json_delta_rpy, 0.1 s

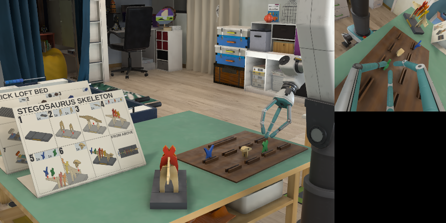R 504 -342 837, -15 69 -71, 97 22 1, 23, tips 0 -18 199, 15 9 199, -16 9 199. Base. Camera -576 866 1377, 80 -54 -27, -56 -83 -1

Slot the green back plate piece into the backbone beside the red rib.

{"arm": {"position": {"x": -0.3, "y": 1.4, "z": -4.6}, "grip": 0.14}}
